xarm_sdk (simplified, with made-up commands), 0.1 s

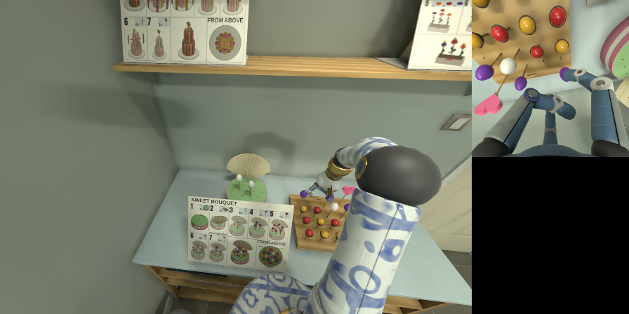R 550 -146 1016, 20 2 -98, 65 75 15, 48, tips 0 28 102, 29 17 147, -29 17 147. Base. Camera 25 162 1628, 76 10 -64, 12 -99 0
arm.set_servo_cartesian([549.7, -146.1, 1016.5, 171.5, 7.8, 137.9])
arm.set_gripper_position(288)
arm.move_thumb(0.0, 28.3, 102.2)
arm.move_index(29.5, 17.0, 146.5)
arm.move_middle(-29.3, 17.0, 146.9)
base.move(0.0, 0.0, 0.0)

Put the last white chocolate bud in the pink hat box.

arm.set_servo_cartesian([538.1, -197.5, 1010.3, 168.9, 5.3, 130.6])
arm.set_gripper_position(287)
arm.move_thumb(0.0, 28.3, 102.3)
arm.move_index(29.5, 17.1, 146.4)
arm.move_middle(-29.0, 16.9, 146.9)
base.move(0.0, -0.1, 0.0)
